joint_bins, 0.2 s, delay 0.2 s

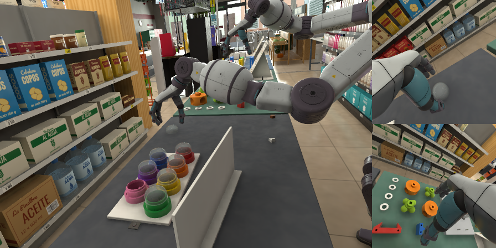R joints 104 22 -67 102 47 -98 67, 763 58 272, 0 0 -100, 100 0 0, 119, tips 21 -14 152, 30 130 154, 6 130 155. L joints 62 43 -13 76 32 -73 20, 852 582 56, 0 0 -100, -94 -35 0, 82, tips 22 -7 153, 30 -109 154, 6 -109 154. Torso joints 467. Base. Camera 179 1320 402, 58 -73 -35, -80 -58 -12

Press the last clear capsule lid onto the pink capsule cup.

128 128 128 128 128 128 128 255 128 128 128 128 128 128 128 128 128 127 127 128 127 127 130 128 124 129 129 128 128 125 128 128 130 128 128 128 128 128
